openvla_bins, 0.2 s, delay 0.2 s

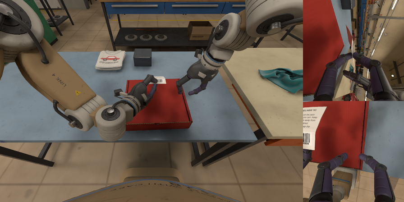R 138 -36 458, -21 49 84, 98 9 19, 28, tips 0 -23 146, 0 21 147. L 13 -70 445, 46 -52 72, 0 -81 -59, 0, tips 0 5 145, 0 -8 146. Base. Head 0 52. Camera 485, 0 -62 -79

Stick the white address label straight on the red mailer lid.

128 128 128 128 128 128 57 128 128 128 128 128 128 129 127 128 128 128 128 0 128 128 128 128 128 128 128 128 128 128 128
